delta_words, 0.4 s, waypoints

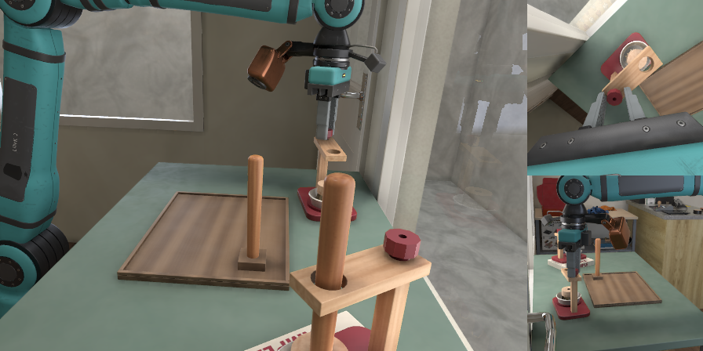R 126 159 708, 0 100 1, -46 1 -89, 32. Camera 299, 1 34 94, 100 -4 0

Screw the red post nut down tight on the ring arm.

R away 1 tipnear 1 ccw 10 close 11
